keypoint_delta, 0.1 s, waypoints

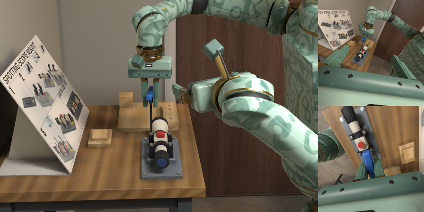R -30 512 1310, -1 100 -3, -99 0 11, 15. L 87 339 958, -22 18 96, 96 -10 24, 110. Base. Camera 666, -1 37 93, 100 1 0

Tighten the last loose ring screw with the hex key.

R500502500482499496514500504 L501500501499500500499500499 B500500500
